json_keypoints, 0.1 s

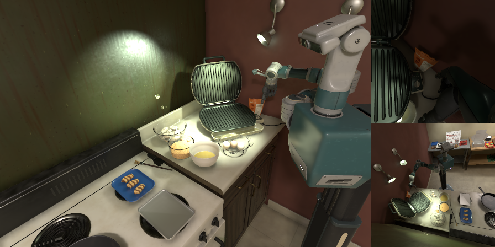R 41 -656 191, 19 11 -98, -38 -91 -18, 70, tips 15 -11 123, 15 105 124, 6 43 75, -10 40 66, -22 39 60. Base. Camera 394 557 714, 11 -87 -49, -99 -9 -7
{"arm": {"points": [18.8, -669.7, 308.5, 58.6, -615.1, 199.5, 24.0, -696.7, 183.3], "thumb": [14.9, -10.9, 123.1], "index": [14.9, 105.5, 123.7], "middle": [6.2, 43.2, 74.5], "ring": [-9.7, 40.4, 66.3], "little": [-21.6, 39.2, 59.6]}, "base": [0.0, 0.0, 0.000]}

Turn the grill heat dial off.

{"arm": {"points": [20.7, -659.6, 314.4, 58.0, -602.3, 205.7, 27.1, -686.8, 189.0], "thumb": [14.9, -11.9, 122.6], "index": [15.0, 106.1, 123.6], "middle": [6.2, 43.2, 74.6], "ring": [-9.8, 40.7, 65.5], "little": [-21.3, 39.8, 59.2]}}
